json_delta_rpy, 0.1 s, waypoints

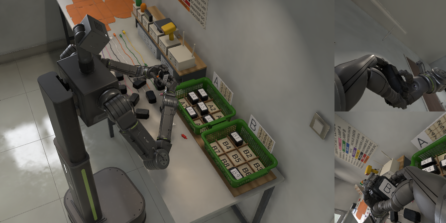R 461 -7 1065, 0 100 0, 97 0 -26, 48, tips 13 8 105, 17 69 106, 4 69 105, -10 68 102, -23 69 92. L 455 6 1063, 0 -100 -2, -27 2 -96, 81, tips 13 10 103, 18 -84 104, 3 -85 105, -10 -84 102, -23 -75 92. Base. Camera -398 -1187 2370, 41 55 -73, 81 -59 1

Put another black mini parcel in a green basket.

{"right": {"position": {"x": -0.6, "y": -1.0, "z": 0.4}, "rotation": {"roll": 0.1, "pitch": 0.0, "yaw": 0.0}, "grip": 0.41, "thumb": {"thumb_x": 0.1, "thumb_y": 6.7, "thumb_z": -0.9}, "index": {"index_x": 0.0, "index_y": -3.4, "index_z": -0.9}, "middle": {"middle_x": 0.0, "middle_y": -1.5, "middle_z": -0.7}, "ring": {"ring_x": -0.1, "ring_y": -2.7, "ring_z": 0.2}, "little": {"little_x": 0.0, "little_y": -4.0, "little_z": 0.0}}, "left": {"position": {"x": 1.0, "y": -2.4, "z": -0.5}, "rotation": {"roll": 0.0, "pitch": 0.1, "yaw": 0.0}, "grip": 0.87, "thumb": {"thumb_x": -0.2, "thumb_y": 0.3, "thumb_z": -0.1}, "index": {"index_x": 0.2, "index_y": -1.2, "index_z": 0.0}, "middle": {"middle_x": 0.0, "middle_y": -1.0, "middle_z": 0.0}, "ring": {"ring_x": 0.6, "ring_y": -0.8, "ring_z": 0.3}, "little": {"little_x": -0.4, "little_y": -1.1, "little_z": -0.5}}, "base": {"forward": -0.1, "left": 0.3, "turn_left": 0.1}}
